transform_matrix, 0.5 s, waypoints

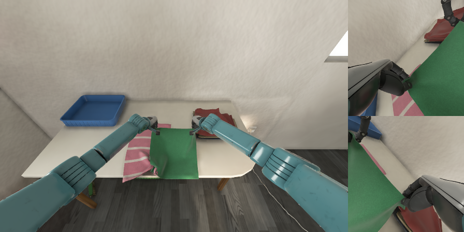R 634 -125 132, 14 2 -99, 98 17 14, 0, tips 15 47 121, 21 55 126, 6 54 124. L 634 117 132, 14 -3 -99, -97 18 -14, 0, tips 17 -45 122, 22 -55 126, 6 -52 123. Base. Head 0 42. Camera 113 0 712, 74 0 -67, 0 -100 0
right matrix: -0.173 0.975 0.137 0.634 0.985 0.171 0.023 -0.125 -0.001 0.139 -0.990 0.132; gripper: 0.000; thumb: 0.015 0.047 0.121; index: 0.021 0.055 0.126; middle: 0.006 0.054 0.124
left matrix: -0.178 -0.975 0.136 0.634 -0.984 0.176 -0.025 0.117 0.001 -0.138 -0.990 0.132; gripper: 0.000; thumb: 0.017 -0.045 0.122; index: 0.022 -0.055 0.126; middle: 0.006 -0.052 0.123
base: 0.000 0.000 0.000
head: 0.000 0.734

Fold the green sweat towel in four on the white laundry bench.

right matrix: -0.174 0.964 0.200 0.615 0.985 0.170 0.035 -0.122 0.000 0.203 -0.979 0.136; thumb: 0.020 0.076 0.104; index: 0.019 0.030 0.112; middle: 0.005 0.044 0.118
left matrix: -0.177 -0.963 0.203 0.616 -0.984 0.173 -0.036 0.119 0.000 -0.206 -0.978 0.140; thumb: 0.020 -0.076 0.104; index: 0.019 -0.029 0.112; middle: 0.005 -0.042 0.118
